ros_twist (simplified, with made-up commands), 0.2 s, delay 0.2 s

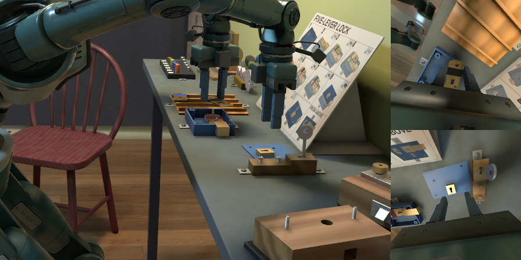R 524 -210 87, 1 0 -100, 9 -100 0, 42. L 460 81 64, 0 0 -100, 93 37 0, 36. Base. Camera 153 -1429 438, 17 94 -29, 99 -16 5

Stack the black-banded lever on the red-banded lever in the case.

right_twist: {linear: {x: 0.000, y: 0.000, z: 0.000}, angular: {x: 0.00, y: 0.00, z: 0.00}}
right_gripper: {position: 0.042}
left_twist: {linear: {x: -0.002, y: -0.032, z: -0.031}, angular: {x: -0.01, y: 0.00, z: -0.39}}
left_gripper: {position: 0.001}
cmd_vel: {linear: {x: 0.000, y: 0.000}, angular: {z: 0.00}}
